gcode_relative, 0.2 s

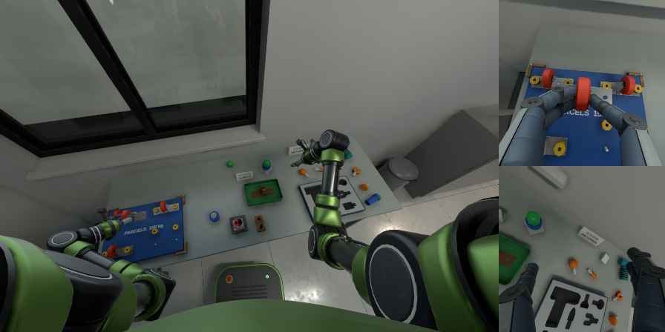R 624 -290 269, 62 -7 -78, 53 -70 49, 126, tips 0 -75 146, 12 74 147, -12 74 147. L 396 539 165, 60 9 -79, 15 -99 0, 14, tips 0 16 144, 12 -15 146, -12 -15 146. Base. Camera 112 8 987, 54 -4 -84, -6 -100 1

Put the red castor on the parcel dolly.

T1 G91 G1 X-2.2 Y-2.5 Z0.6 A0.2 B-0.1 C0.0 S126.1
T2 G91 G1 X-2.0 Y-2.3 Z2.1 A0.2 B-0.1 C0.0 S0.3
M100 (base) -32.1 -38.5 -0.1
